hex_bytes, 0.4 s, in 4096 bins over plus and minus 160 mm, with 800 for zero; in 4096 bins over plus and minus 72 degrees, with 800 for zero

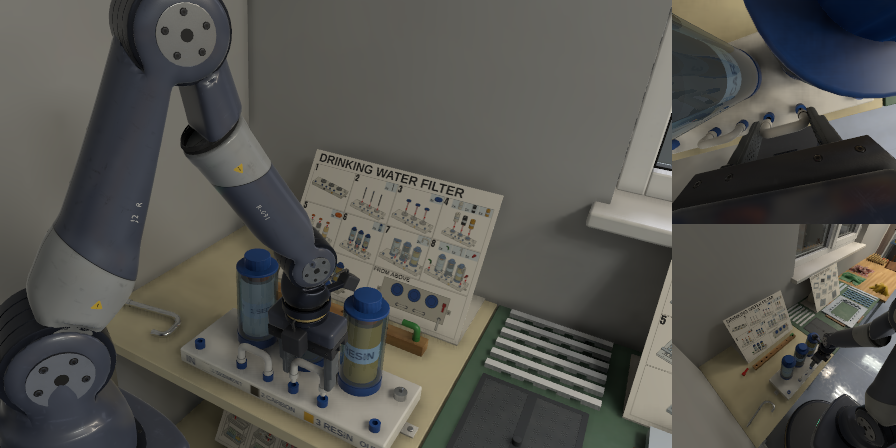R -8 604 673, 5 99 9, 87 0 -50, 65. Base. Camera 686, 3 45 89, 100 -6 0

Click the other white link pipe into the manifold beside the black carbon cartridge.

7F77FF8838008008007F1800800800
